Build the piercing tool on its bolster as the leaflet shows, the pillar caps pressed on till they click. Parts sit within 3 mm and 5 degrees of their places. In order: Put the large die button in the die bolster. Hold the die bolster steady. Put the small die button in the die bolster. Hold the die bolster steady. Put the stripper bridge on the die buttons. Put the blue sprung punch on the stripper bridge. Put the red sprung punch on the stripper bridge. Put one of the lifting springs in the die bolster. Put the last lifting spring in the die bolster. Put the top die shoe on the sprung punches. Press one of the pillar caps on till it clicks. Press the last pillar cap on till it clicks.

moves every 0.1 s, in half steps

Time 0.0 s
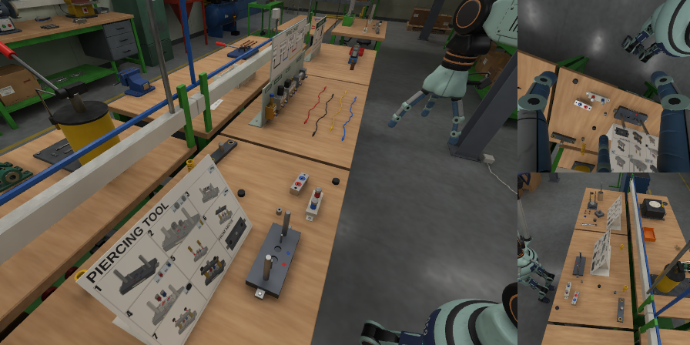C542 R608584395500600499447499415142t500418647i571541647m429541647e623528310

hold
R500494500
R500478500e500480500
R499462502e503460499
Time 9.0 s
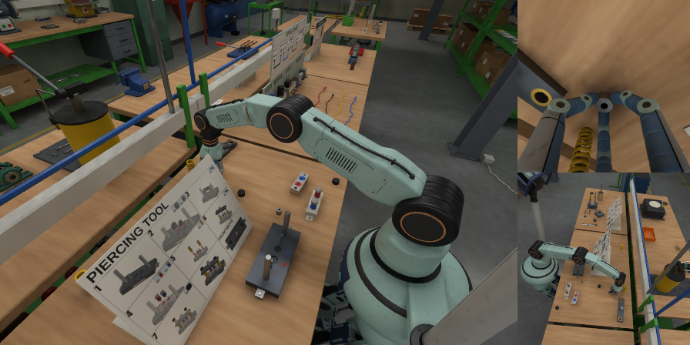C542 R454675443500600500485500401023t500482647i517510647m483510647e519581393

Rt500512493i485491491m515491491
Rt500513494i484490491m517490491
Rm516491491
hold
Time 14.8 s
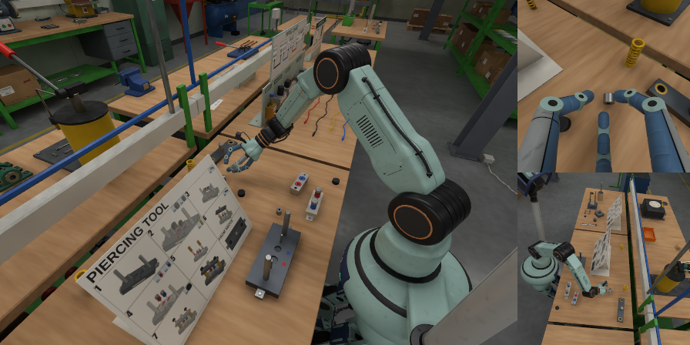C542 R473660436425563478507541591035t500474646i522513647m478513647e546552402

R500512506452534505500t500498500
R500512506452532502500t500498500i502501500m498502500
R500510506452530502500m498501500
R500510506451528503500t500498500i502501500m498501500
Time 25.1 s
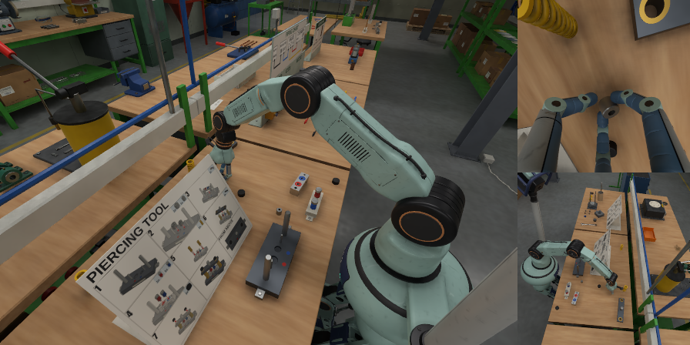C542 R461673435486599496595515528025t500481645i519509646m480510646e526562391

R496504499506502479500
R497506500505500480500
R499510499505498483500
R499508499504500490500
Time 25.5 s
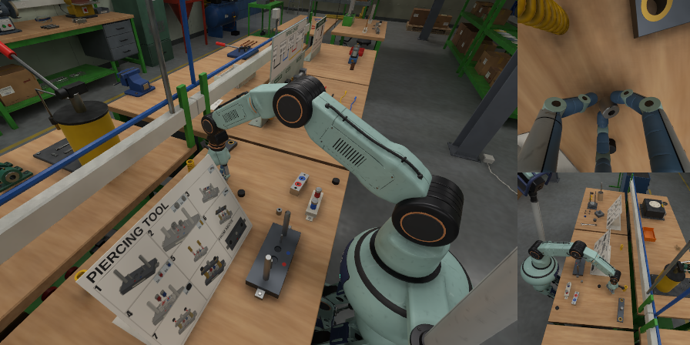C542 R461674435499600500596501528025t500481645i519509646m480510646e522568390

R499510499
R500510500
R500510500
hold
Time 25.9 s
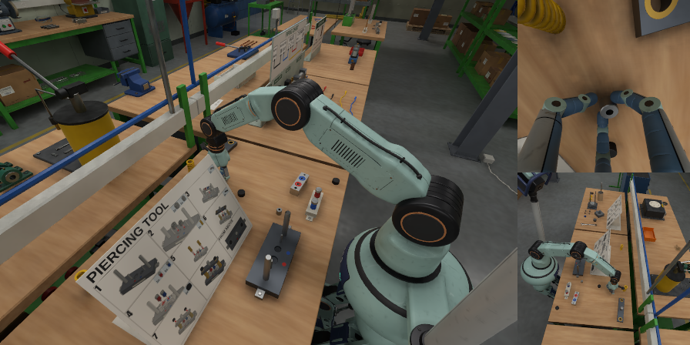C542 R461676435500600500596500528025t500481645i519509646m480509646e521569390

R500504500
hold
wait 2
Rt500497502i501503501m501502501
R499500499t500495502i503504501m499504501
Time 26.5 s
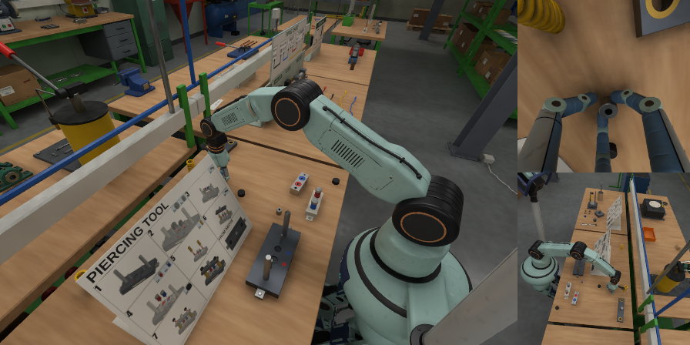C542 R461676435500600500596500528028t500479646i520510646m480510646e521570390

R496500499i503505501m499504501
R494502497t500495500i504505500m496505500
R496500499t500496500i503502500m496504500
Rt500495500i504502500m493504501
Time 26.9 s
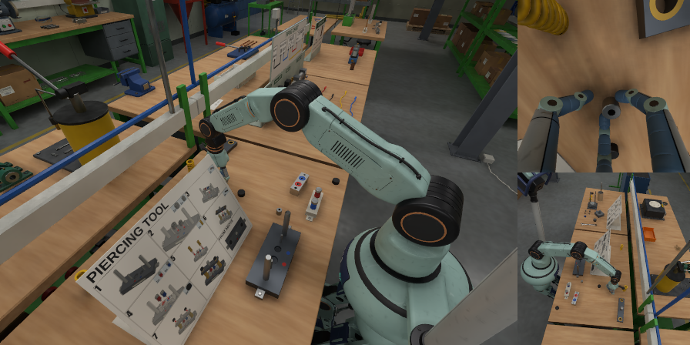C542 R460676435500600500596500528039t500473647i523515647m477515647e520570390

R497498500t500495500i504501500m494503500
R499496499
Rm498500500
Rm500499500
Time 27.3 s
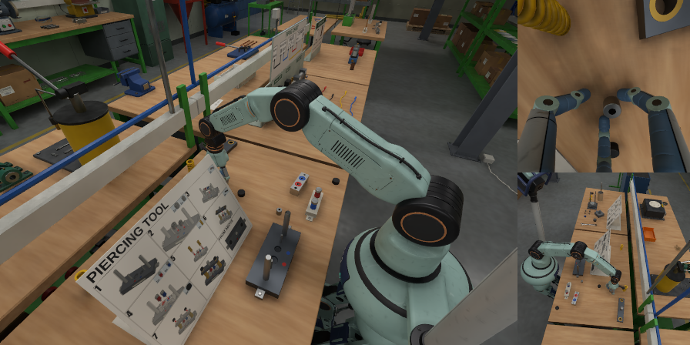C542 R460676435500600500596500528047t500469647i527516647m472516647e520570390

hold
Rm501499500
R501500501
R510498504
R517496505t500501500i499499500m501499500
R516494504t500504499i495497499m505497499
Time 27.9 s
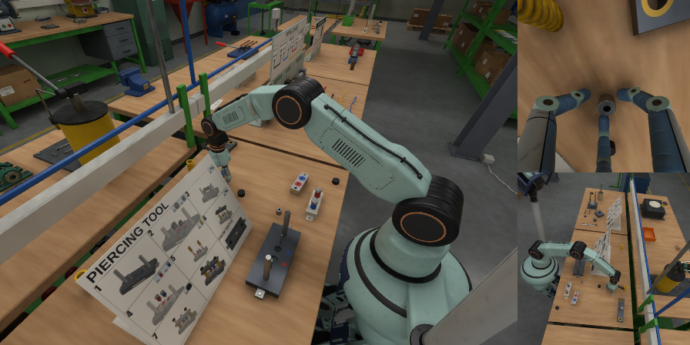C542 R462675436500600500596500528045t500470647i526515647m474515647e521568390

R510494504t500501500i499500500m500499500
Rm500499500
Ri501501500m499501500
Rt500501500
Rt500501500
R500498500
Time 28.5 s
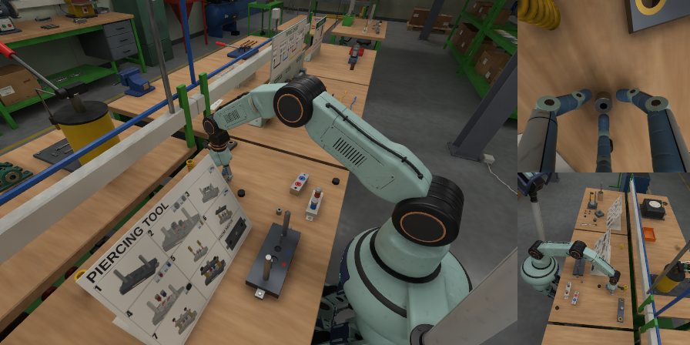C542 R463675436500600500596500528042t500471647i525515646m475515646e522567390

hold
Rm500499500
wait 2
Rt500505500i496498500m504498500
hold
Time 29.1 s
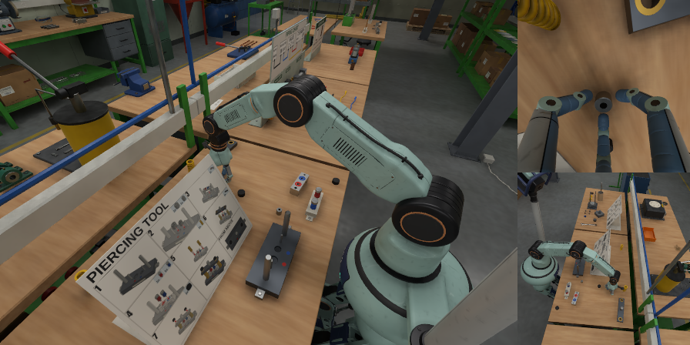C542 R463674436500600500596500528038t500474647i523514646m476513646e522567390

Rt500505500i496497500m504498500
Rt500505500i496497500m504498500
Rt500505500i496497500m504498500
Rt500505500i496498500m504498500
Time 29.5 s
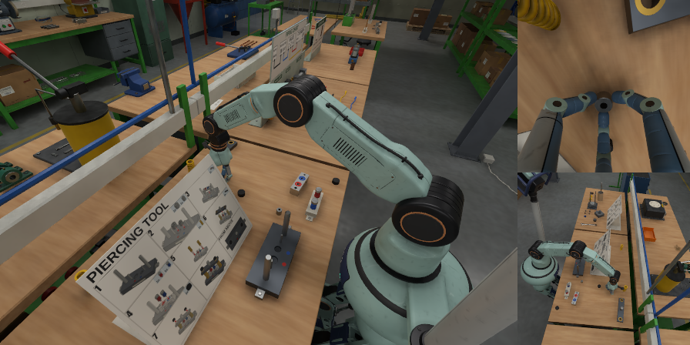C542 R463674436500600500596500528026t500480647i519511646m481511646e522567390

Rt500505500i496498500m504498500
Rt500501500i496498500m504498500
Rt500503499i497498499m503498499
Rt500508496i491495495m508495495
Rt500513494i485491492m514492492
Rt500513493i484491491m516491491
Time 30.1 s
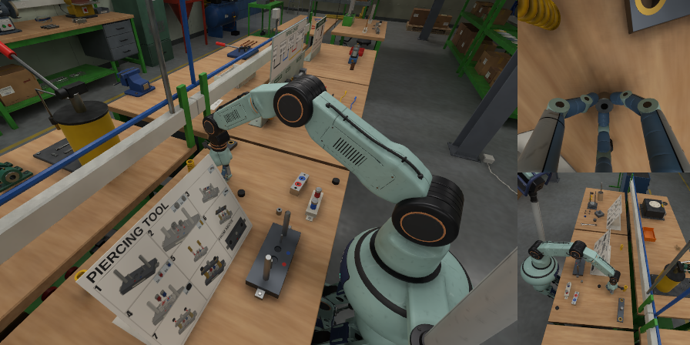C542 R463674436500600500596500528021t500483646i516510646m483510646e522567390

Rm515491492
Rt500512494
Ri485490491
hold
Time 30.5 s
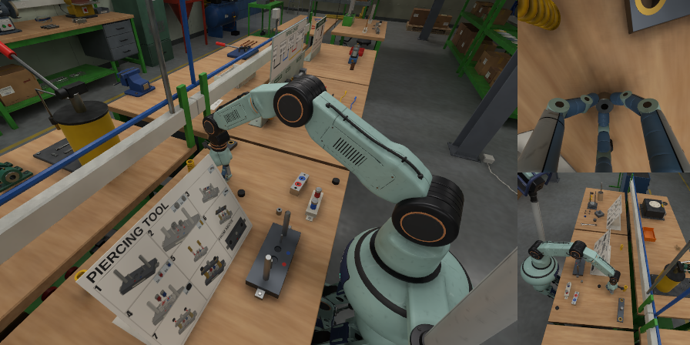C542 R463674436500600500596500528021t500483646i516510646m483510646e522567390

hold
R500478500
R500452500
R506426497
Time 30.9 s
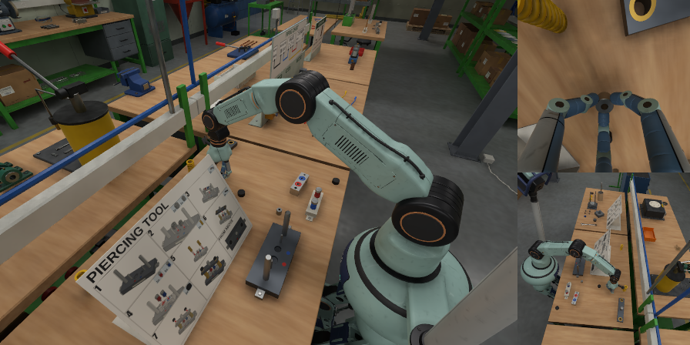C542 R463668436500600500596500528021t500483646i516510646m483510646e523564389

R512408490
R527404479
R541412467
R553424457
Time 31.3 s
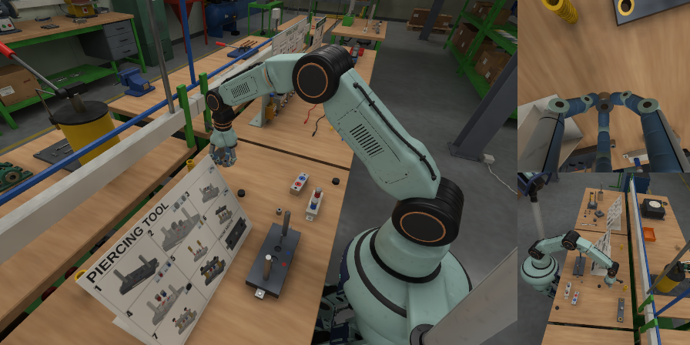C542 R470648431499600500596501528021t500483646i516510646m483510646e531549384

R563438449499496499500
R567446442499484499500
R564456439500470497500
R546476444500454497500
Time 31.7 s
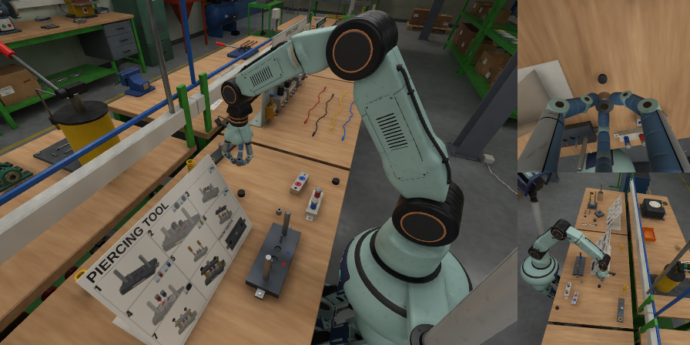C542 R484637418499600501590500543021t500483646i516510646m483510646e543532373

R529492451499442499500
R521500457499438499500
R521500457500436497500
R521500457500436497500
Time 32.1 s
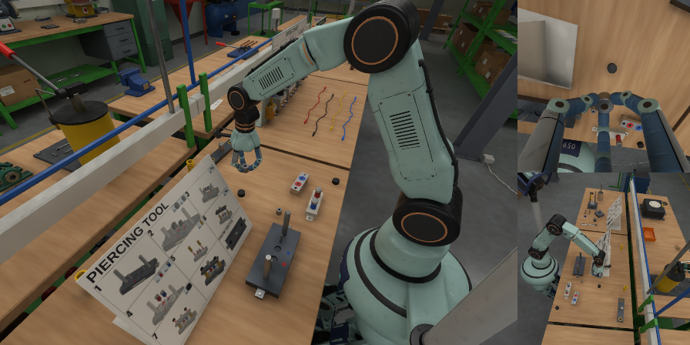C542 R489637408500600501560500580021t500483646i516510646m483510646e548526367

R521500457499438499500
R521500460500438500500
R520500458500438500500
R520498458499438499500
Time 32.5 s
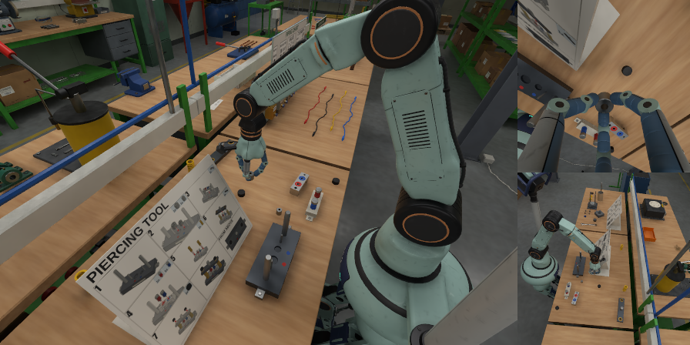C542 R493637399500600500517500599021t500483646i516510646m483510646e552522362

R521498457499436499500
R521500457500436500500
R521500457500436500500
R522500458500438497500
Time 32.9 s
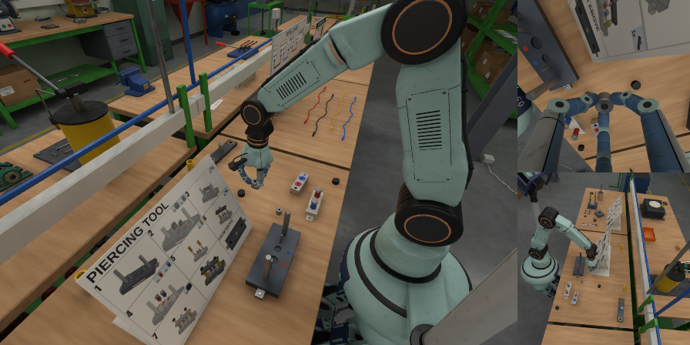C542 R498637390500600500469500595021t500483646i516510646m483510646e556519357

R521500457500438497500
R520500458500436500500
R521500457500436500500
R521498457499436499500
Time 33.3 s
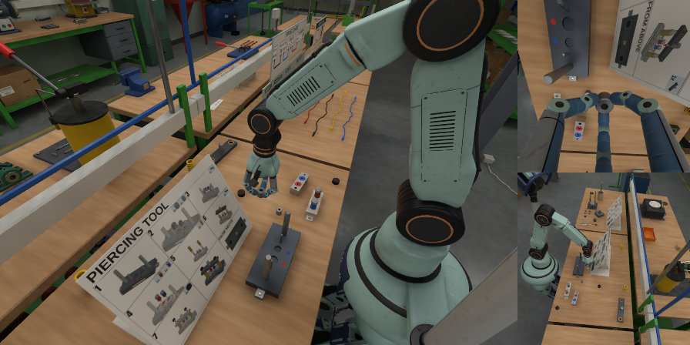C542 R503637380500600501428499570021t500483646i516510646m483510646e561516353

R521500457499436499500
R520500458500438500500
R521500457500438500500
R521500457499436499500
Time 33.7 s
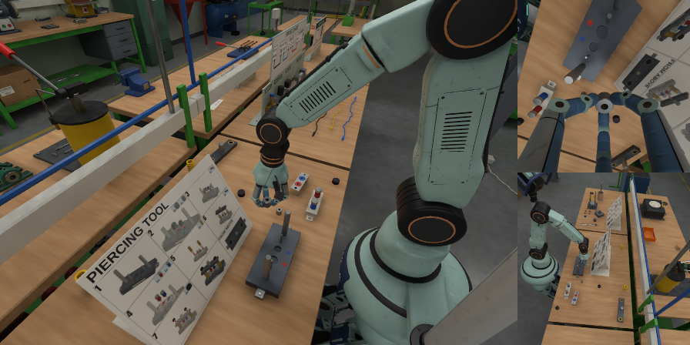C542 R507637371500600501404499528021t500483646i516510646m483510646e566514349

R520500458499436499500
R520500458500438500500
R521498457500438500500
R521498457499438499500
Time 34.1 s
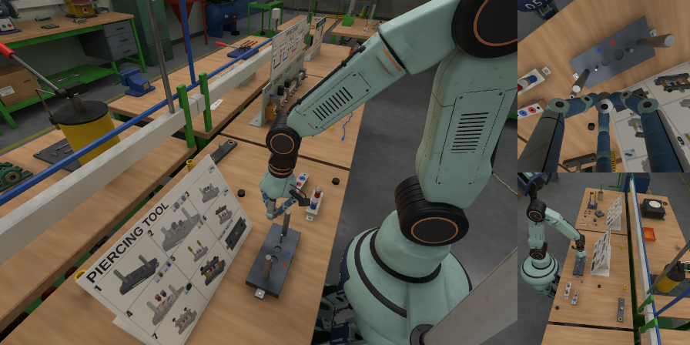C542 R512637361499600500402500480021t500483646i516510646m483510646e571513346

R520500458499438499500
R521500457500436500500
R521500457500436500500
R521500457500438500500
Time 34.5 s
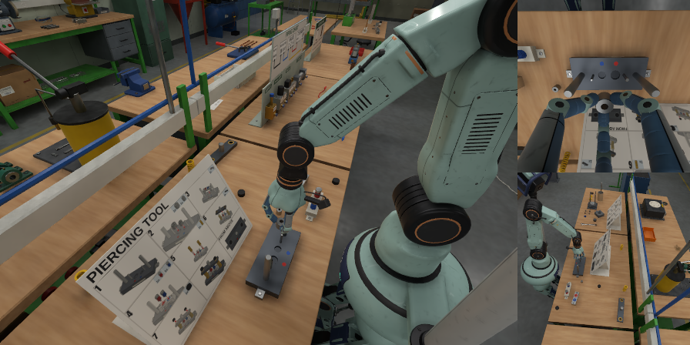C542 R517637352500600500423500437021t500483646i516510646m483510646e576512343

R518502460500440500500
R503516465499446499500
R485534472499456499500
R473560486500474500500
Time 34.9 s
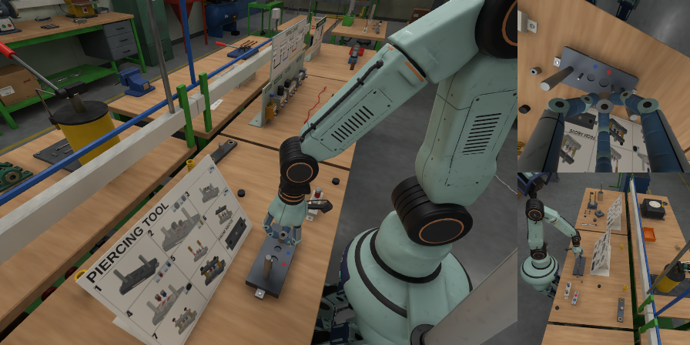C542 R516642345500600500451500413021t500483646i516510646m483510646e573512343

R470578497500492500500
R480574501
R493554502
R501528501
